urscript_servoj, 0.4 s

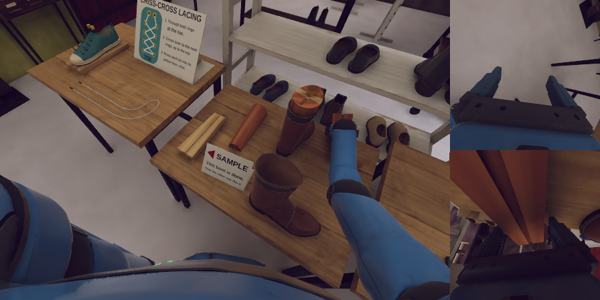R joints 14 40 44 -19 -46 3, 759 -433 44, 55 -37 -75, 23 93 -29, 94. L joints 74 -3 120 0 -82 -142, 200 646 104, 15 56 -82, 90 27 35, 94. Torso joints 574. Base. Head 8 56. Camera 100 10 788, 55 8 -83, 15 -99 0
servoj([0.2367, 0.6940, 0.7680, -0.3299, -0.7950, 0.0555]) # right
rq_move(0) # right
servoj([1.2980, -0.0493, 2.0968, -0.0035, -1.4344, -2.4839]) # left
rq_move(0) # left
set_torso([0.574])
set_base([0.000, 0.000, 0.0000])
set_head([0.1460, 0.9821])

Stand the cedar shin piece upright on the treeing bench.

servoj([0.2372, 0.6939, 0.7671, -0.3297, -0.7943, 0.0552]) # right
rq_move(22) # right
